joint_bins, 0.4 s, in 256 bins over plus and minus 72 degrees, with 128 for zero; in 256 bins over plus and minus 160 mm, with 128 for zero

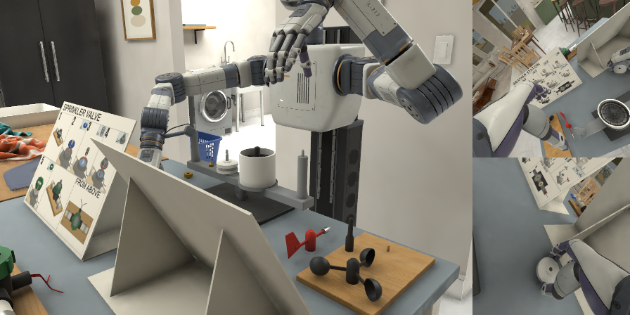R joints 82 25 -94 76 -105 45 -163, 663 -32 17, 0 0 -100, 77 64 0, 52, tips 15 14 124, 24 81 125, 6 81 125, -10 40 60, -21 40 54. L joints 84 52 -34 110 71 -115 41, 502 291 347, 0 0 -100, -100 0 0, 96, tips 15 12 123, 21 -106 124, 4 -106 125, -13 -107 122, -28 -104 102. Torso joints 605. Camera 1124 820 417, -63 -72 -29, -74 67 -3

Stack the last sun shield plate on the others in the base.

137 131 130 143 127 138 140 99 128 128 128 128 128 128 128 128 128 128 129 127 128 128 127 128 128 128 128 128 128 128 255 128 128 128 128 128 128 128 128 128 128 128 128 128 128 128 128
